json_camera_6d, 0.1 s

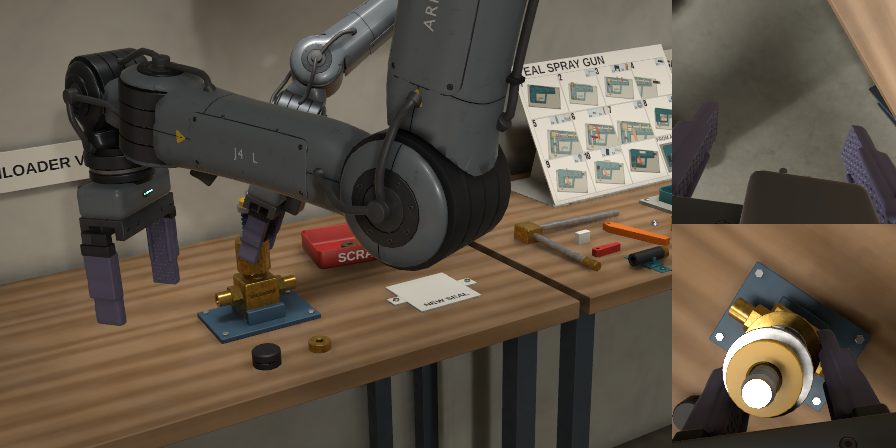R -116 32 1306, -30 85 43, 34 -33 88, 49. L -201 69 901, 5 94 33, 34 -33 88, 94. Base. Camera 1421, -5 -94 -33
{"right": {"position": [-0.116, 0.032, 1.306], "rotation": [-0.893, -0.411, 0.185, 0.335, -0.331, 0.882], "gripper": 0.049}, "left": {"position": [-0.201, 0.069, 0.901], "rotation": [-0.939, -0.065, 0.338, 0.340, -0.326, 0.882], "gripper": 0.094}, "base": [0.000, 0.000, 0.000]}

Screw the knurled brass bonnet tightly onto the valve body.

{"right": {"position": [-0.116, 0.037, 1.308], "rotation": [-0.892, -0.413, 0.184, 0.335, -0.331, 0.882], "gripper": 0.039}, "left": {"position": [-0.202, 0.068, 0.901], "rotation": [-0.939, -0.065, 0.338, 0.340, -0.326, 0.882], "gripper": 0.094}, "base": [0.000, 0.000, 0.000]}
